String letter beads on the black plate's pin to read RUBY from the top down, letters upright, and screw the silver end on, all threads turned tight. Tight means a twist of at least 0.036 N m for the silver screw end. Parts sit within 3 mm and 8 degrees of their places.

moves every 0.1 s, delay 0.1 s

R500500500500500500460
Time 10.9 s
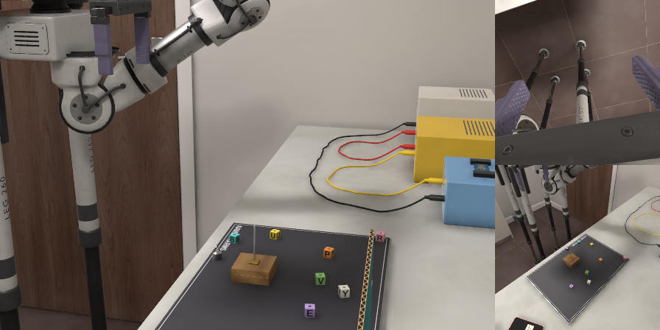C516 R452534503500600500471500404110e496512573

R505503498500500500460
R513509495500499500460
R526517489500497500500
R538525484500495500460
R546531480500494500460
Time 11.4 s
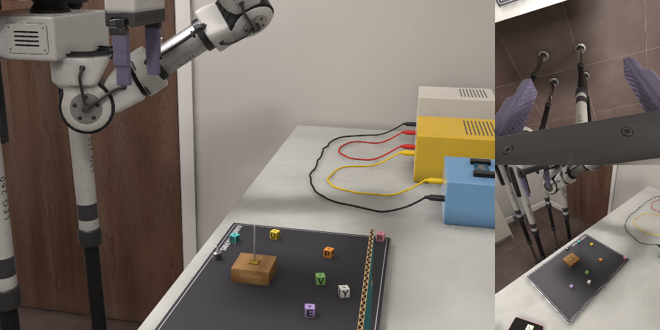C516 R463540498499600500475500403079e499517573

R549533479500493500460
R550533479500492499462
R550533479499492499500
R550533479499492499500e507516497
R550533479499492499500
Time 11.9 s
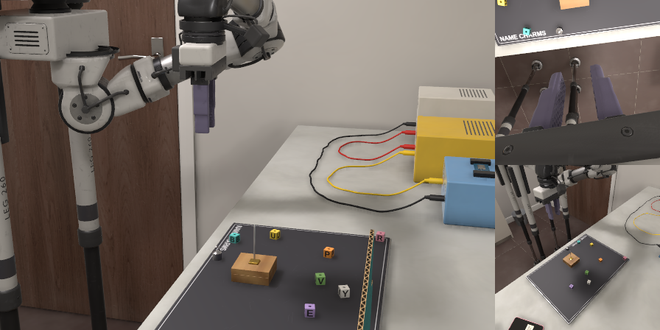C516 R490558488499600500489500401028e504529572

R550534479500492499500
R549535479500492499500
R548536480499492499500
R547538480499492499500
R545541481499492499500
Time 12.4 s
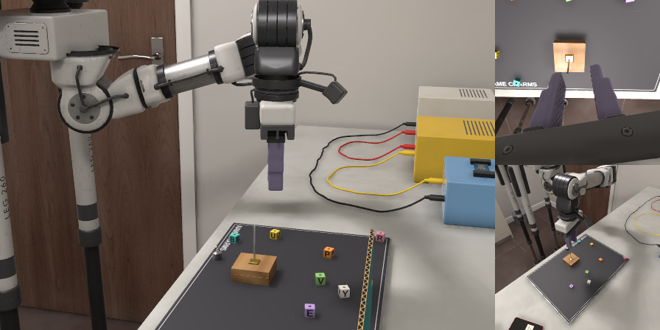C516 R516578477499600501504501400028e507538564

R542544482499492499500
R538544484500493499500
R532543486500494499500
R523535489499496499500
R514523494
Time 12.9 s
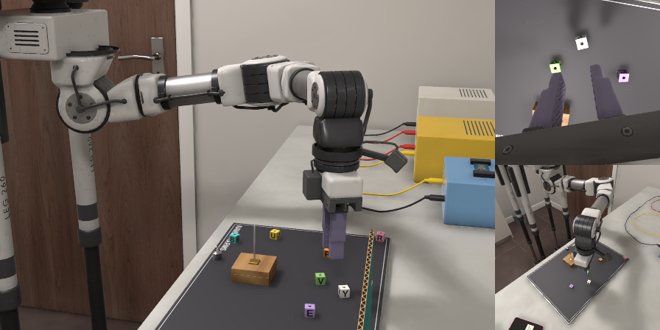C516 R534600470500600501516501401028e509549556

R507512497
hold
hold
hold
R500510499
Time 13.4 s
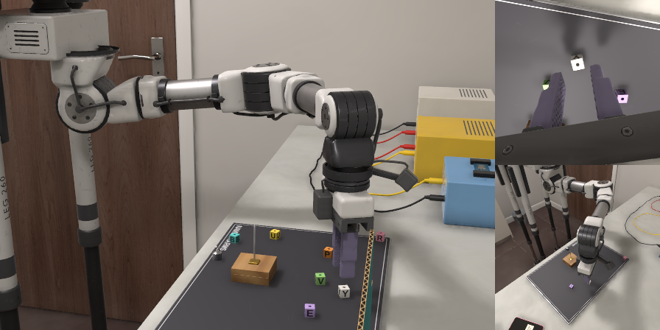C516 R536603469500600500516500401028e509551555

R501519499
R501522500
R501518500
R500510500
hold
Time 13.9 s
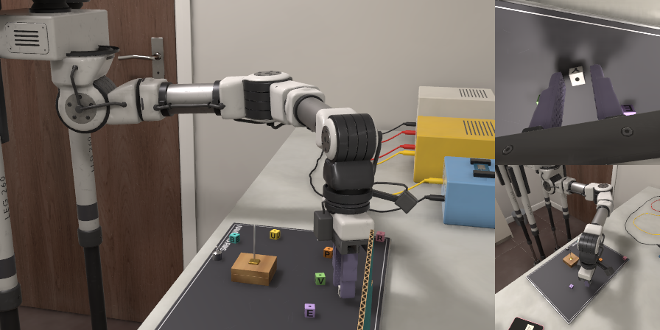C516 R536612469500600500516500401028e509555555

hold
R500500500500500500472
hold
hold
hold
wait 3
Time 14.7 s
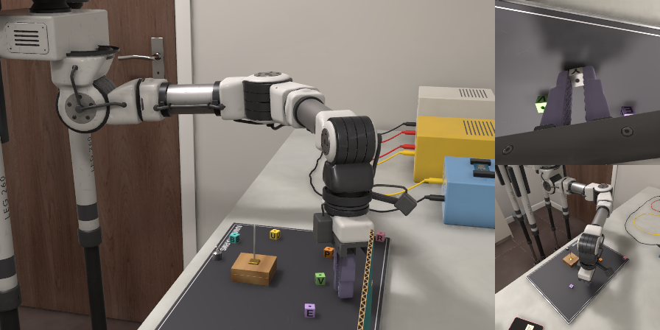C516 R536612469500600500516500401013e509555555

hold
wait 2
R500491500
R499480501
R495465503500504500500
R489454506500509500500
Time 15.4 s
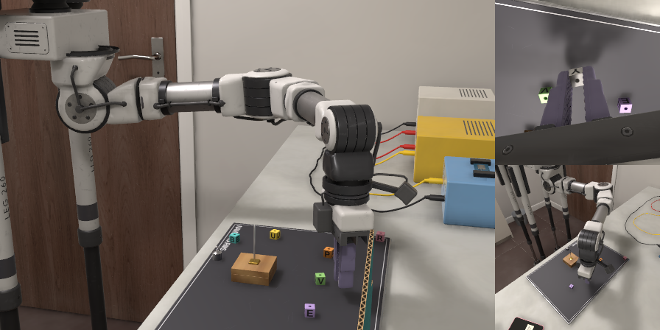C516 R535604469501600500514500401013e509551556

R477453511500512500500
R466460517501514501500
R457472522501514501500
R452482524500514501500
R454491523500513501500
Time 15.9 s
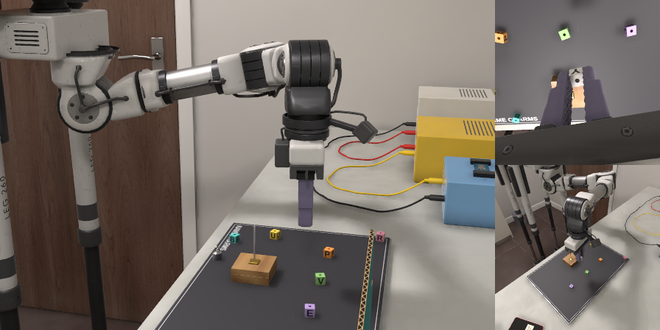C516 R516585478501600499489499401013e508542567

R460497521501511501500
R470501515501507501500
R481501509
R491501504
hold
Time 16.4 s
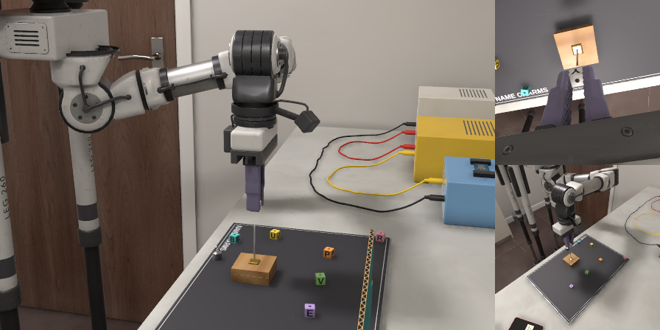C516 R503584485500600500478500402013e508541574

hold
hold
R500506500
R500511500
R501513500
R501511500e502510501
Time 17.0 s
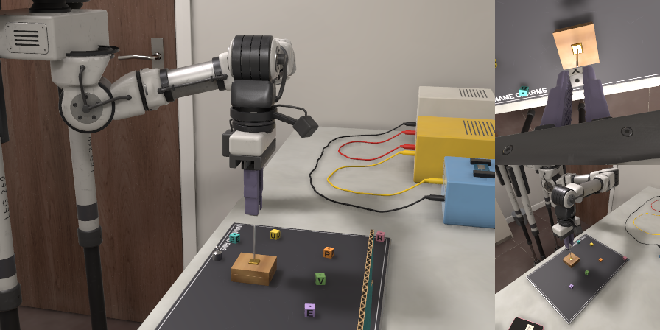C516 R503587485500600500478500402013e508543574

R500510500
R500510500
R500513500
R500517500
R500524500
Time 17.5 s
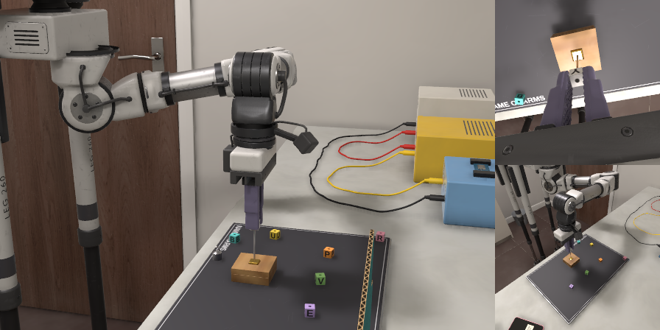C516 R503594485500600500478500402013e509547574

R500529500
R500525500
R500517500
R500508500
hold
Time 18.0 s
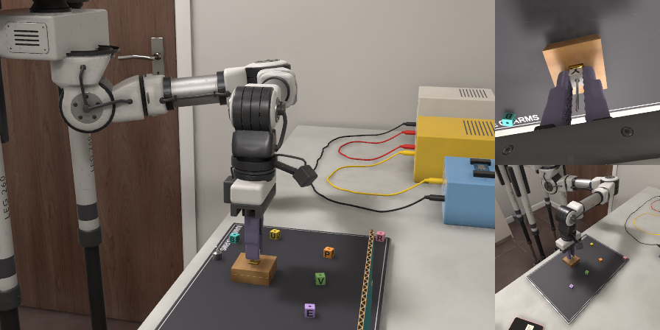C516 R503606485500600500478500402013e509553575

hold
R500501500500500500515
hold
hold
hold
hold
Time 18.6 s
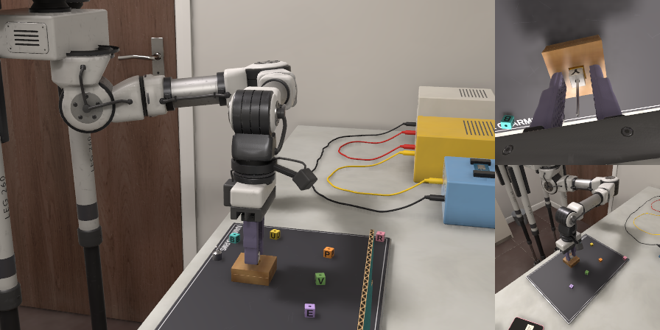C516 R503606485500600500478500402028e509553575

hold
R500495500
R500487500
R500474500500502500500
R500459500500505500500
R498455507500507500500
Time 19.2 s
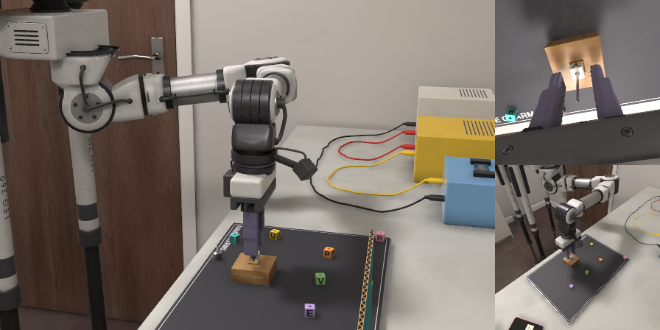C516 R503598485500600500476500403028e509547574

R495461518500509500500
R492477532500510500500e491478531
R489496544500511500500e489486544
R488514548501512500500
R489529545500512501500
